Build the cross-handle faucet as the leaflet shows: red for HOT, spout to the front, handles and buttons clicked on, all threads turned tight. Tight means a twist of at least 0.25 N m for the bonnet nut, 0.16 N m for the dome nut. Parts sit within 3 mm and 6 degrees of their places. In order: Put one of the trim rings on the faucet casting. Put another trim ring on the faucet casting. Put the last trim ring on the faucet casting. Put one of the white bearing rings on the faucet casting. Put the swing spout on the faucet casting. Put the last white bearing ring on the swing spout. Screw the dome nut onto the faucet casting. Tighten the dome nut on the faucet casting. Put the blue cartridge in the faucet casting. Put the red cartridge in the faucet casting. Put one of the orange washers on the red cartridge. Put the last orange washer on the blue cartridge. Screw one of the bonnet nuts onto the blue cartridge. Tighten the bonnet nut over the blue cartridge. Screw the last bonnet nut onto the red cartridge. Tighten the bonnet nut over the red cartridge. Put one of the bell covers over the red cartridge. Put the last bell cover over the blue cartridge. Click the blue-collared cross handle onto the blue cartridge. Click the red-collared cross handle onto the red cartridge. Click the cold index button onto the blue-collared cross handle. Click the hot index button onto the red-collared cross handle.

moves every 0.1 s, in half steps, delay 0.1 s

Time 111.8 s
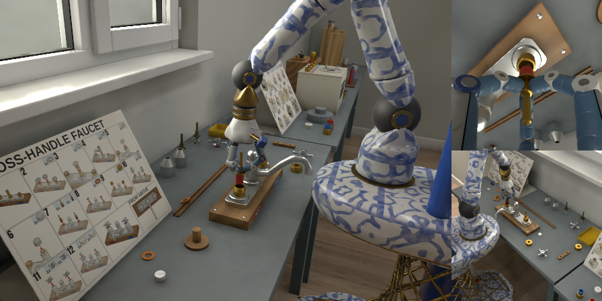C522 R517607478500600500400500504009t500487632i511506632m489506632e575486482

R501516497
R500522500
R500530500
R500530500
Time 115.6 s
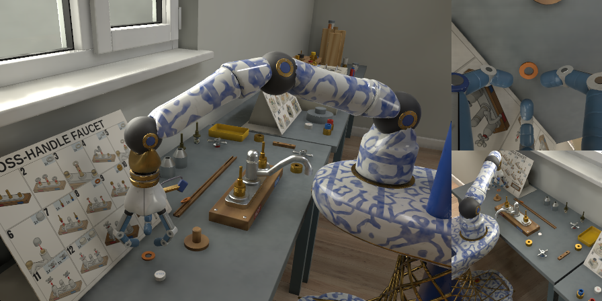C522 R465628427500600500513500401038t500473633i523513633m477514632e532538464

R500514500
R502526499
R502536499
R502538499
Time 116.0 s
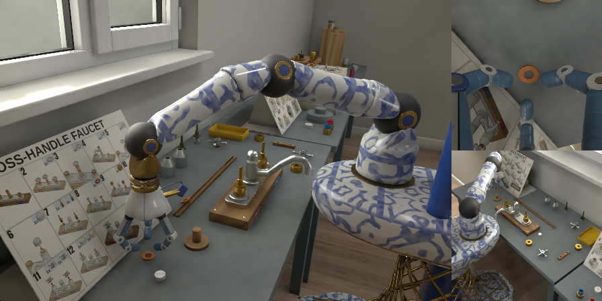C522 R465632427500600500513500401038t500473633i523513633m477514632e532540464

R500532500
R500522500
hold
R500504500
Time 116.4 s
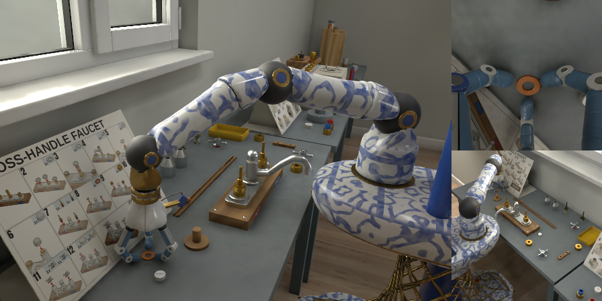C522 R465638427500600500513500401038t500473633i523513633m477514632e531543463

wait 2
Rt500503500i498499500m502499500
Rt500505500i496498500m504497500
Rt500505500i496498500
Rt500504500i496498500m504498500
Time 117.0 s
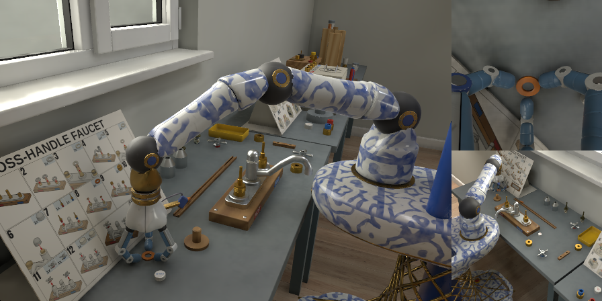C522 R465638427500600500513500401034t500476633i522512632m478513632e531544463

Rt500503500i496498500m504498500
Rt500503500i496498500m504498500
Rt500503500i496498500m504498500
Rt500500499i498499499m502499499
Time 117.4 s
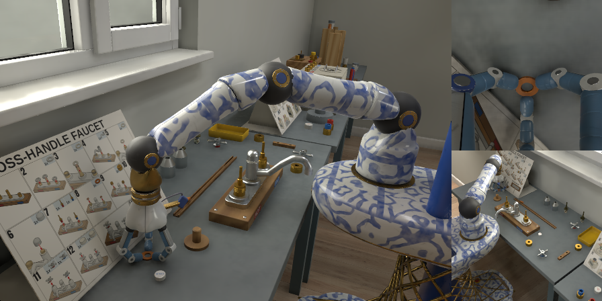C522 R465638427500600500513500401025t500480633i518510633m482510633e531544463

Rt500502498i495497497m504497497
hold
R501498502
R507482506i497498498m504498498
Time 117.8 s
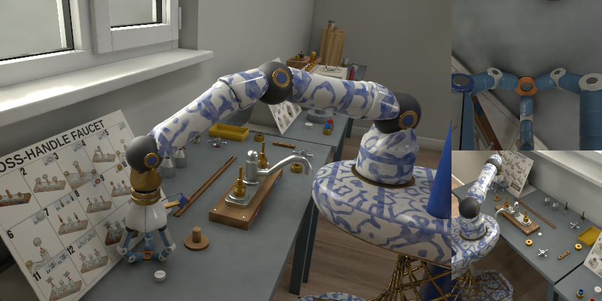C522 R465638427500600500513500401024t500480632i517509632m483509632e531544463

R513464512i496498497
R525446527500502500500t500503498i496497497m505498497
R542438542500504500500i495497497m506498497
R556434556500508500500t500504497i494496496m507497496
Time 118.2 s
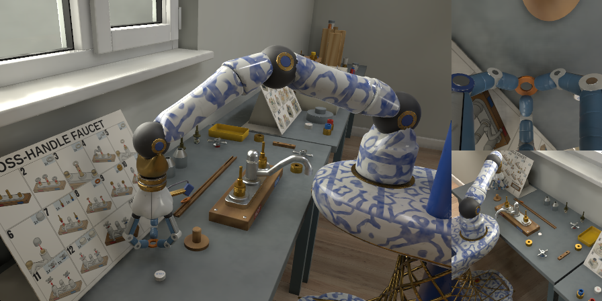C522 R469630431499600500512500401023t500480632i517510632m483509632e532535467

R562436562501510497500t500505497
R565440565501512497500m508497495
R566444567501514497500
R569446568499516498500
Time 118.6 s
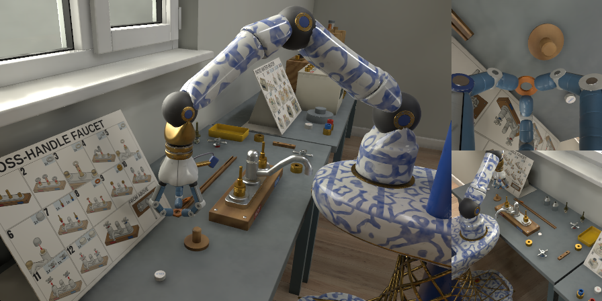C522 R480618442499600500505500400023t500480632i517510632m483509632e542515477

R569448570499516498500
R570450572500516496500
R570454572500514496500
R569458570501512497500
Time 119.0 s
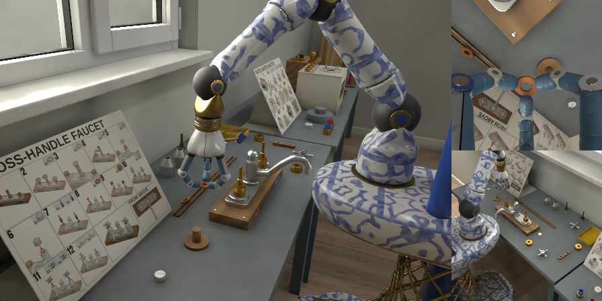C522 R497606458499600500492500400023t500480632i517510632m483509632e556499485

R569462568499508498500
R561468560499506498500
R552476551
R538488537
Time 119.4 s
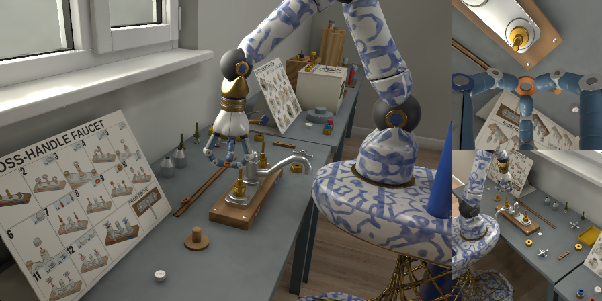C522 R510599471498600500487499401023t500480632i517510632m483509632e573488490

R525498527
R512500515501500497500
hold
Ri494495495
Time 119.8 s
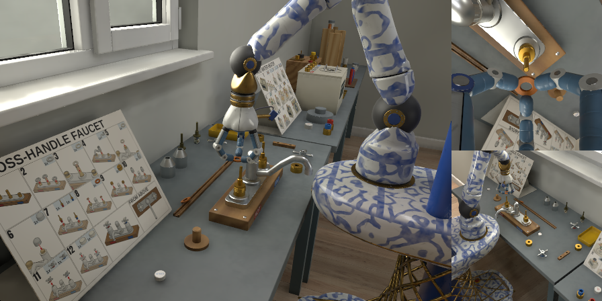C522 R515598476499600500487500401023t500480632i517510632m483509632e578486490

R500500500
R503502501
R510510503
R515520505
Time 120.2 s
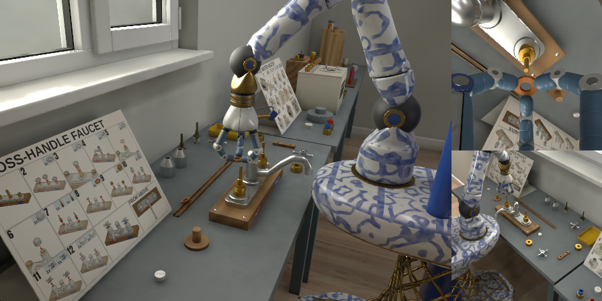C522 R515599476500600500487500401023t500480632i517509632m483509632e578486490

R513522506
R508518503
R503516501
R503516501
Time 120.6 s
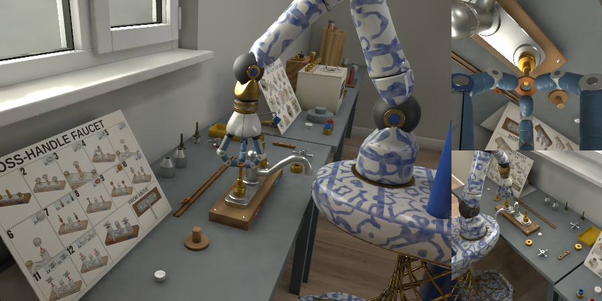C522 R518603477500600500487500401023t500480632i517509632m483509632e578486491

R500522500
R500532500
R500544500
R500548500501500502500
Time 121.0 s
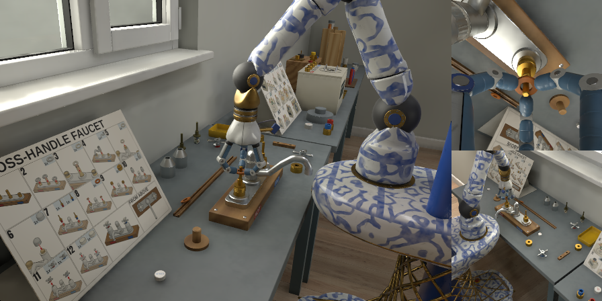C522 R518609477500600500487500401023t500480632i517509632m483509632e574488492

R500540500
R500528500
R500514500i494494496
hold
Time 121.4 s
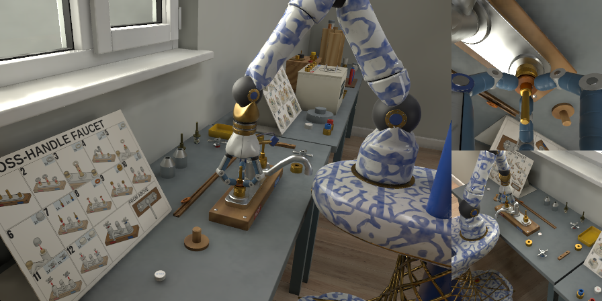C522 R518616477499600500487500401023t500480632i517509632m483509632e569491492

hold
Rt500504498i496496497m506498497
R500500500500498500500t500501499i498499499m502499499
Rt500499500i501500500m499500500
R498496501500498500500t500498500i501501500m499501500
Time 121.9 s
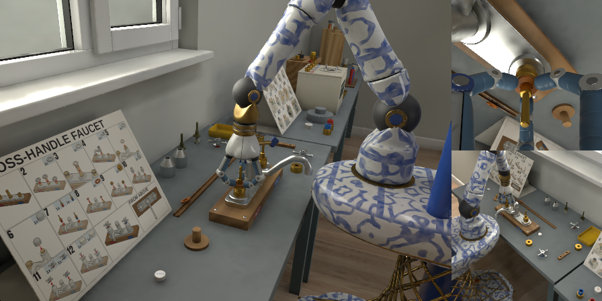C522 R518617477499600500487500401023t500480632i517509632m483509632e568491492

R487484494500500500500t500498500i502501500m498501500
R471472492500502500500t500495500i505503500m495503500
R442474501499502498500t500495500i505503500m495503500
R418484516497500493500
